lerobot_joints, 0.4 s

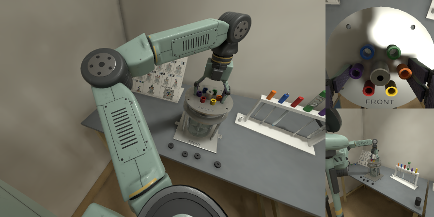R joints -56 116 75 100 61 99 -50, 683 -1 1027, -1 0 -100, 1 -100 0, 99. Torso joints 619. Base. Head 22 45. Camera 233 30 1351, 66 26 -70, 37 -93 0
{"j1.pos": -56.3, "j2.pos": 115.5, "j3.pos": 74.7, "j4.pos": 100.4, "j5.pos": 61.4, "j6.pos": 99.4, "j7.pos": -50.5, "grip.pos": 82, "t1.pos": 619.0, "forward.pos": 0.0, "left.pos": 0.0, "turn_left.pos": 0.0, "pan.pos": 21.7, "tilt.pos": 44.6}

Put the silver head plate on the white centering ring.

{"j1.pos": -56.5, "j2.pos": 115.2, "j3.pos": 74.8, "j4.pos": 101.0, "j5.pos": 61.7, "j6.pos": 99.0, "j7.pos": -50.7, "grip.pos": 74, "t1.pos": 619.6, "forward.pos": -0.1, "left.pos": -0.1, "turn_left.pos": 0.0, "pan.pos": 21.7, "tilt.pos": 44.6}
